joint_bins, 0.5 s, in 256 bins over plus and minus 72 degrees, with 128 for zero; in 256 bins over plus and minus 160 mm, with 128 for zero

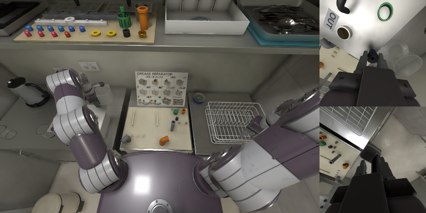R joints 53 -12 31 119 0 43 -9, 219 -395 357, 0 0 -100, -70 -71 0, 42. L joints 31 50 21 63 0 47 89, 494 447 200, 0 0 -100, 87 50 0, 31. Torso joints 939. Base. Camera 13 3 902, 55 2 -83, 3 -100 0

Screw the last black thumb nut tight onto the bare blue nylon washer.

128 128 128 128 128 128 128 114 128 129 128 128 128 127 128 57 128 128 128 128
